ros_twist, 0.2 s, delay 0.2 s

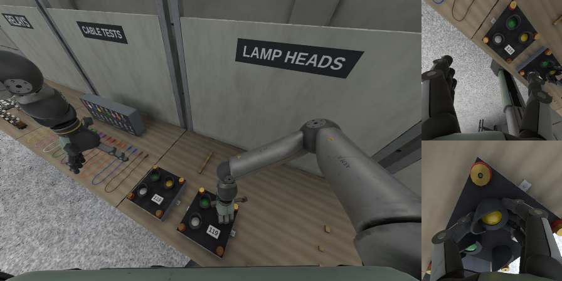R 352 -61 80, -1 -1 -100, -98 -18 2, 51, tips 0 -35 144, 23 24 146, 0 34 146, -23 25 147. L 426 381 390, -1 0 -100, 17 -98 0, 126, tips 0 76 145, 23 -74 147, 0 -74 147, -23 -74 147. Base. Camera 136 1 799, 69 -1 -73, -1 -100 0

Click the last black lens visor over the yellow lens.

right_twist: {linear: {x: 0.000, y: 0.000, z: 0.002}, angular: {x: 0.00, y: 0.00, z: 0.00}}
right_gripper: {position: 0.051}
right_thumb: {thumb_x: 0.000, thumb_y: -0.113, thumb_z: 0.032}
right_index: {index_x: 0.000, index_y: 0.063, index_z: 0.020}
right_middle: {middle_x: 0.000, middle_y: 0.063, middle_z: 0.010}
right_ring: {ring_x: 0.000, ring_y: 0.070, ring_z: 0.018}
left_twist: {linear: {x: 0.000, y: 0.000, z: 0.000}, angular: {x: 0.00, y: 0.00, z: 0.00}}
left_gripper: {position: 0.126}
left_thumb: {thumb_x: 0.000, thumb_y: 0.000, thumb_z: 0.000}
left_index: {index_x: 0.000, index_y: 0.000, index_z: 0.000}
left_middle: {middle_x: 0.000, middle_y: 0.000, middle_z: 0.000}
left_ring: {ring_x: 0.000, ring_y: 0.000, ring_z: 0.000}
cmd_vel: {linear: {x: 0.000, y: 0.000}, angular: {z: 0.00}}
